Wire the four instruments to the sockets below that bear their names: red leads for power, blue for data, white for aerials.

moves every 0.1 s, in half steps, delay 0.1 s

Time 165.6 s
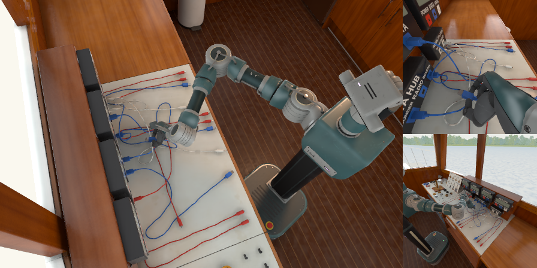C562 R470768378450584477488520597005t518533606i518559608m507545563r490543556l478542551e534709436

R413522486531464508500
R429522488517482505500
R452516494
R472510495501498502500
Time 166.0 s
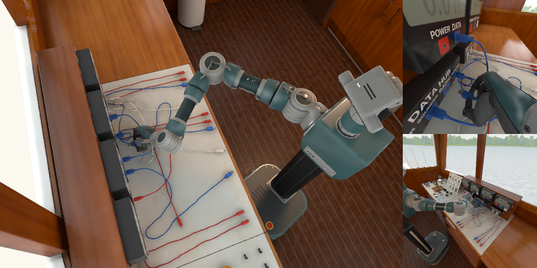C562 R453773376452586482466500594005t518533606i518559608m507545563r490543556l478542551e529710427

R488506497t500508496i502490494
R496502499t500504497i501493496
Rt500503498i501494497
hold
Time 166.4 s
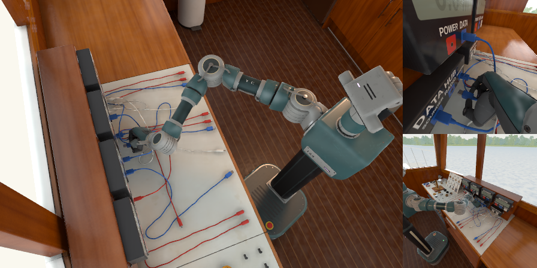C562 R450774376451586482465500594005t518533606i518560608m507545563r490543556l478542551e528711424

hold
R493498496499492504500
R484496492496484509500
R483496494496486507500
R488496497
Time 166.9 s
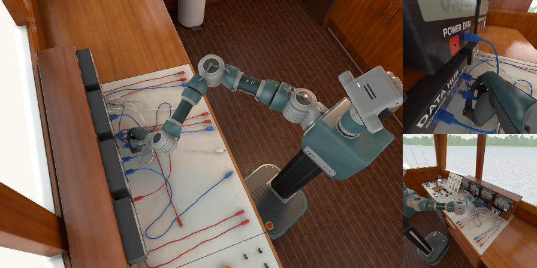C562 R448774374450584479460500592005t518533606i518560608m507545563r490543556l478542551e528711425

R493498496
R493498494
R497498497
R497496497
